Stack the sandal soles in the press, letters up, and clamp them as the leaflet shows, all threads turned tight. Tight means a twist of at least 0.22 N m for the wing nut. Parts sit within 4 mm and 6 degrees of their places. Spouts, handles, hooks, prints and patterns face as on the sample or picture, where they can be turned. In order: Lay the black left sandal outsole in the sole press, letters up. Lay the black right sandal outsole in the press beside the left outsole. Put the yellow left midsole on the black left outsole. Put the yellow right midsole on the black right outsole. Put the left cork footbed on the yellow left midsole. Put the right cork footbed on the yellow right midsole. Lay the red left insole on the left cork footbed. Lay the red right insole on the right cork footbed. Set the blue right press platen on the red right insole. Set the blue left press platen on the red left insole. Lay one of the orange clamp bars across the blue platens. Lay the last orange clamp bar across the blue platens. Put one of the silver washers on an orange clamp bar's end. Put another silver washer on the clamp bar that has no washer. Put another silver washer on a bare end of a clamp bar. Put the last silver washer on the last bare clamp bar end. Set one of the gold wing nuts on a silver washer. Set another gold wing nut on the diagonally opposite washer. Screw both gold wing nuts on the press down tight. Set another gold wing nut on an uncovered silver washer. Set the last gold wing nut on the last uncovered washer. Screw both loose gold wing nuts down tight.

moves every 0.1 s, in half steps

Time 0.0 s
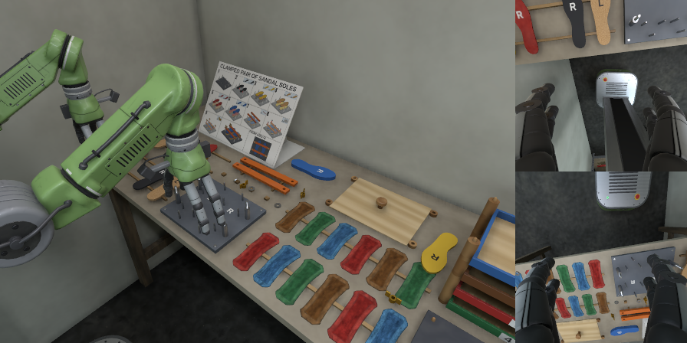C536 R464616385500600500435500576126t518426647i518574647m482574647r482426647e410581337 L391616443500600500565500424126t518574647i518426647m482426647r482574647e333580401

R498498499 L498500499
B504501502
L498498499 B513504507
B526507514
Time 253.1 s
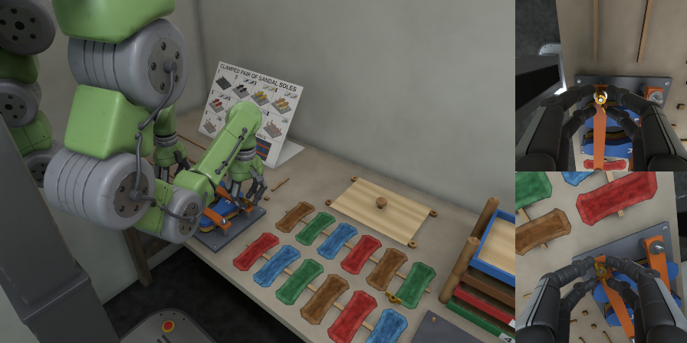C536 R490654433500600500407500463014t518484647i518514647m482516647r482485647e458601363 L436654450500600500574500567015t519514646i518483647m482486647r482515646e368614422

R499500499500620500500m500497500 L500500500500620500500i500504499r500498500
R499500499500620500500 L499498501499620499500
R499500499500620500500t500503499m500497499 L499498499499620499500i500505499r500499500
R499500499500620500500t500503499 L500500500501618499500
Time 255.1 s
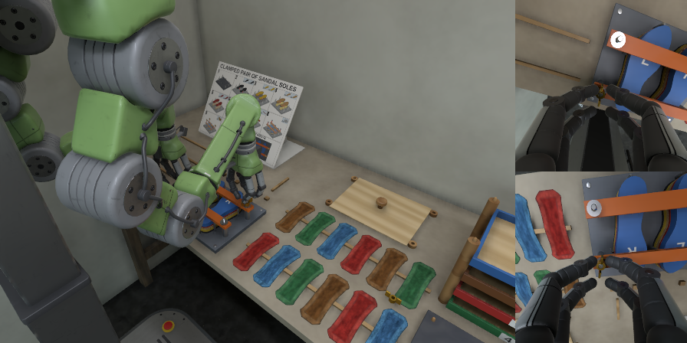C536 R490649433500600500423500564011t519487646i518514647m482513646r482485647e459604364 L436649451500600500594500467010t519514646i518489645m482486647r482515646e368609422

R500500500500382500500 L500500500500382500500i500497501
R499500499500380500500e499494499 L500500500500380500500i500497501e501502501
R499500499500380500500 L500500497499380501500i500498501
R499500499500380500500e497472494 L499500499499380501500
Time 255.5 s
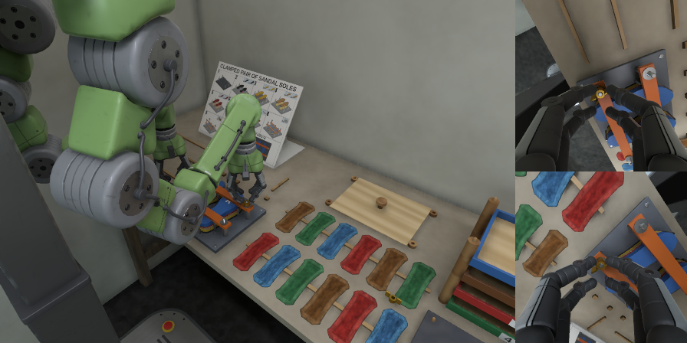C536 R489649433500600500402500480013t519486646i518514647m482514646r482485647e458602364 L436649450500600499585500553013t519514646i518486646m482486647r482515646e368610422

R499500499500380500500 L499500499500382500500
R499498499500380500500 L499500499500382500500
R499500499500382500500 L499500499500380500500
R500500500500382500500 L500500500500380500500
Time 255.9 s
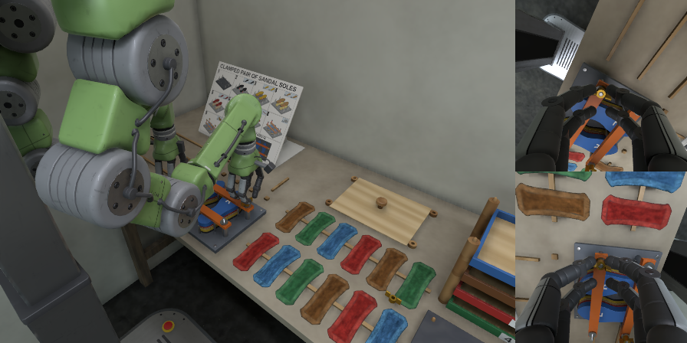C536 R489649432500600499453499411013t519486646i518514647m482514646r482485647e458597363 L436649451501600500512500599013t519514646i518485647m482486647r482515646e369613422

R500498500500380500500 L500500500499380501500
R499502499500380500500 L500502500499380501500
R499508499501380501500 L499508499500380500500
R499516499501434501500 L499518499500434500500
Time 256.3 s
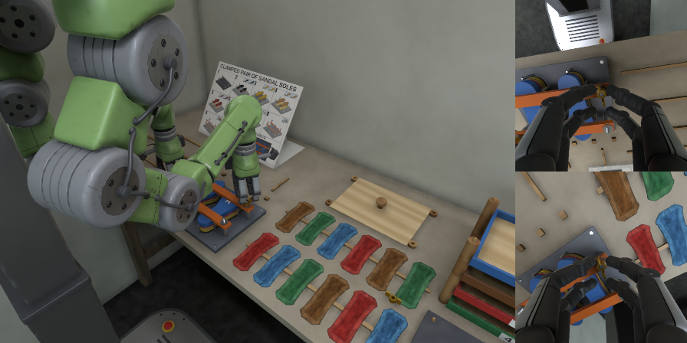C536 R489651433500600499536500407013t519486646i518514647m482514646r482485647e458593363 L436650451501600500433500574013t519514646i518485647m482486647r482515646e369615423

R500524497501528499500 L499526499500530500500
R500522500501596499500 L499524499500596500500
R500512500500618500500 L499512499500616500500r500499500
R499502499500620500500m500499500 L499502499500620500500
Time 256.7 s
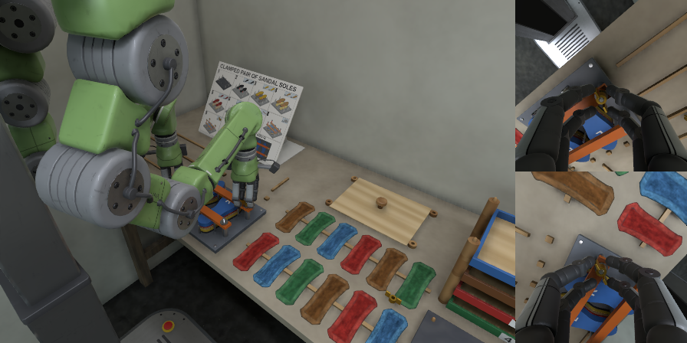C536 R490654433500600500470500404014t519484647i518514647m482516646r482485647e458597363 L436654451500600499494501600015t519514646i518483647m482486647r482516647e368615422

R499500499500620500500 L499500499500620500500i500503499r500498500
R499500499500620500500t500502500m500498500 L499500499501620499500i500504499r500497500
R500500500500620500500 L500498500501620499500
R499500499500620500500m500497500 L500500500501620499500i500505498r500497499
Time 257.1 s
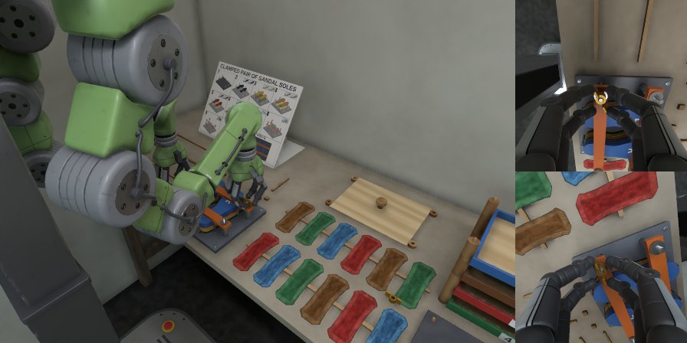C536 R490654433500600500407500463014t519484647i518514647m482516647r482485647e458601363 L436654450500600500574500567016t519514646i518482648m482486647r482515647e368613422

R499500499500620500500t500503499 L500500500500620500500i500506498
R499500499500620500500 L500500500500620500500
R500500500500620500500m500497499 L500498500501620499500i500506498r500498499
R500500500500620500500t500503499 L500498500501620499500i500506498
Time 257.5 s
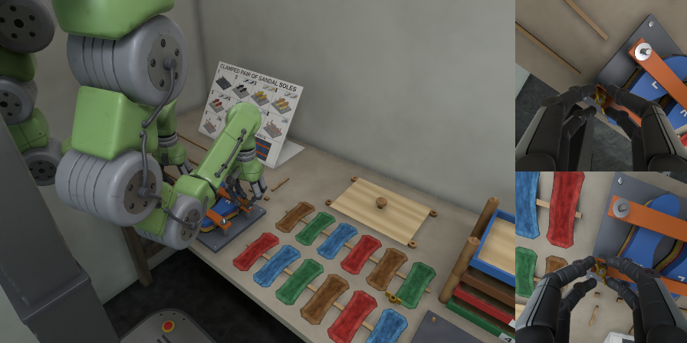C536 R490654433500600500413500550013t519485647i518514647m482515647r482485647e458605363 L436654450500600500599500484014t519514646i518484647m482486647r482514646e367612422

R499500499500620500500 L500500500500620500500i500506498
R499500499500620500500 L499500499500620500500i500506498
R500500500500620500500 L499498499500620500500
R500490500500566500500t500503499 L499488499500566500500i500505499
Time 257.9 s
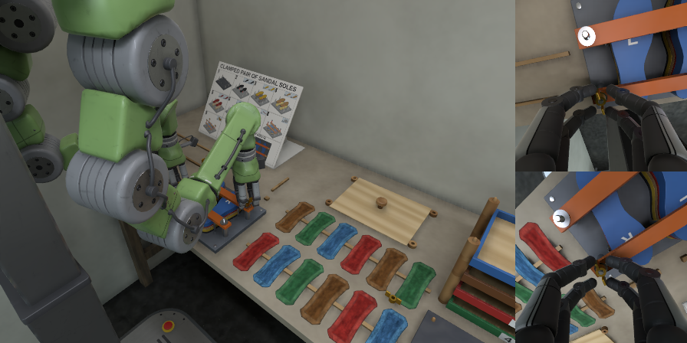C536 R490654432500600500480500598013t519485647i518514647m482515647r482485647e458608364 L436654451500600500553500415013t519514646i518486646m482486647r482514646e367610422

R499470499500472500500 L500470500500470500500r500499500
R500466500500404500500m500497499 L500466497500404500500
R499482499499382501500m500499499 L500482497500384500500i500502499r500499500
R499496499499380501500t500499500m500501500 L499496499500380500500i500497501r500501500
